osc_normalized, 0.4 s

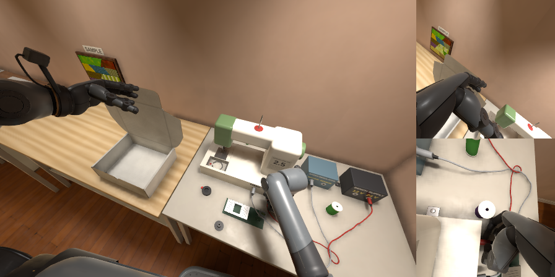R 469 -175 28, 37 47 -80, -56 -58 -60, 0, tips 13 35 107, 25 56 110, 6 45 63, -14 43 56. L 454 289 476, 40 -78 -47, -84 -52 15, 96, tips 17 13 122, 29 -106 123, 6 -107 125, -18 -107 121. Base. Camera 128 16 722, 67 14 -73, 21 -98 0

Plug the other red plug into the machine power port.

[-0.077, 0.027, 0.008, -0.002, 0.005, -0.193, 0.84, 0.011, -0.043, 0.002, 0.002, 0.048, -0.003, 0.000, 0.000, 0.036, -0.001, -0.002, 0.027, 0.000, 0.000, 0.000, 0.000, 0.000, 0.000, -1.00, 0.000, 0.000, 0.000, 0.000, 0.000, 0.000, 0.000, 0.000, 0.000, 0.000, 0.000, 0.000, 0.000, 0.000, 0.000]
